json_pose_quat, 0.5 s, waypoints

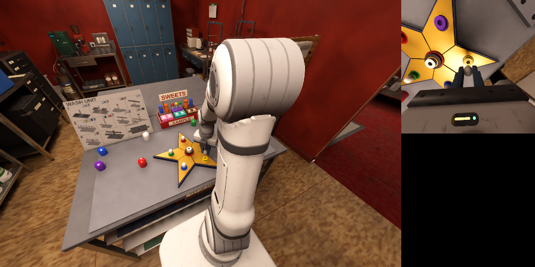R 393 -108 984, 0 0 -100, -74 -67 0, 19. Base. Camera -2 113 1529, 66 -32 -68, -44 -90 0
{"arm": {"position": [0.393, -0.108, 0.984], "rotation": [0.001, -0.913, 0.407, -0.001], "gripper": 0.019}, "base": [0.000, 0.000, 0.000]}

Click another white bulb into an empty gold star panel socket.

{"arm": {"position": [0.393, -0.108, 0.962], "rotation": [0.001, -0.913, 0.407, -0.002], "gripper": 0.009}}
